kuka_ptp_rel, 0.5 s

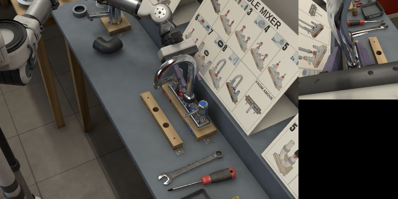R joints -57 93 95 109 35 42 -115, 715 -178 147, 0 -88 -47, -100 0 0, 40. Torso joints 608. Base. Camera 214 -896 1108, 29 57 -77, 90 -45 0

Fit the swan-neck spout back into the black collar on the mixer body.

PTP_REL {A1 -2.01, A2 0.30, A3 -1.08, A4 0.06, A5 -0.87, A6 2.09, A7 0.59}
GRIP(40.3)
